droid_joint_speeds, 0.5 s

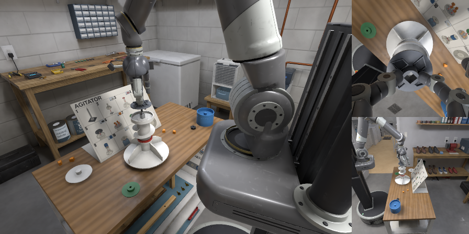R joints -13 15 -38 115 -6 62 15, 486 -167 307, 0 -1 -100, 46 -89 1, 23, tips 0 -24 175, 30 95 176, 0 22 178, -30 95 176. Torso joints 796. Base. Camera 104 422 605, 31 -81 -49, -94 -35 -1

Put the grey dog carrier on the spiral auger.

[0.01, 0.01, 0.00, 0.00, 0.01, 0.00, -0.01, 0.95, 0.000, 0.000, 0.000, 0.000, 0.000, 0.000, 0.000, 0.000, 0.000, 0.000, 0.000, 0.000, 0.000, 0.000, 0.000, 0.000]
